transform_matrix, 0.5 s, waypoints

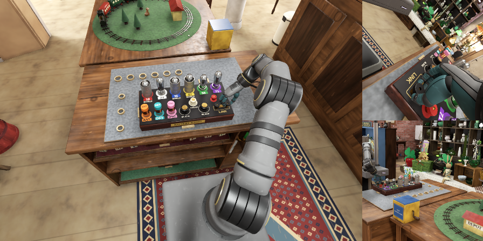R 496 -143 88, 0 0 -100, -11 99 0, 20, tips 13 21 104, 18 56 105, 3 53 106. Base. Head -9 56. Camera 11 148 725, 55 -8 -83, -15 -99 0
matrix: -0.994 -0.112 -0.004 0.496 -0.112 0.994 0.000 -0.143 0.004 0.000 -1.000 0.088; gripper: 0.020; thumb: 0.013 0.021 0.104; index: 0.018 0.056 0.105; middle: 0.003 0.053 0.106
base: 0.000 0.000 0.000
head: -0.150 0.980

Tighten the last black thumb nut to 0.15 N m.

matrix: -0.559 0.829 -0.002 0.497 0.829 0.559 0.001 -0.143 0.002 -0.002 -1.000 0.089; gripper: 0.004; thumb: 0.014 0.032 0.102; index: 0.018 0.049 0.103; middle: 0.003 0.051 0.105
